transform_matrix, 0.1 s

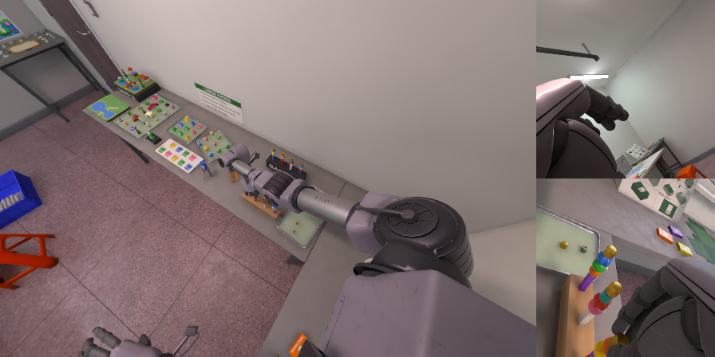R 472 -350 163, 0 1 -100, -86 50 0, 9, tips 15 35 125, 22 59 126, 5 58 126, -11 40 65, -27 38 59. L 443 257 383, 75 26 -61, -59 -17 -79, 96, tips 15 12 123, 26 -105 124, 5 -106 125, -16 -106 122, -40 -102 103. Base. Camera 197 -56 983, 28 -42 -87, -83 -55 0
right matrix: -0.504 -0.864 -0.001 0.472 -0.864 0.504 0.005 -0.350 -0.004 0.003 -1.000 0.163; gripper: 0.009; thumb: 0.015 0.035 0.125; index: 0.022 0.059 0.126; middle: 0.005 0.058 0.126; ring: -0.011 0.040 0.065; little: -0.027 0.038 0.059
left matrix: 0.308 -0.587 0.749 0.443 -0.951 -0.165 0.262 0.257 -0.030 -0.793 -0.609 0.383; gripper: 0.096; thumb: 0.015 0.012 0.123; index: 0.026 -0.105 0.124; middle: 0.005 -0.106 0.125; ring: -0.016 -0.106 0.122; little: -0.040 -0.102 0.103
base: 0.000 0.000 0.000

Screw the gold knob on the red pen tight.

right matrix: -0.602 -0.798 0.002 0.472 -0.798 0.602 0.001 -0.350 -0.002 -0.001 -1.000 0.163; gripper: 0.000; thumb: 0.016 0.049 0.119; index: 0.021 0.053 0.123; middle: 0.005 0.052 0.122; ring: -0.011 0.040 0.063; little: -0.027 0.038 0.056
left matrix: 0.308 -0.587 0.749 0.443 -0.951 -0.165 0.262 0.257 -0.030 -0.793 -0.609 0.384
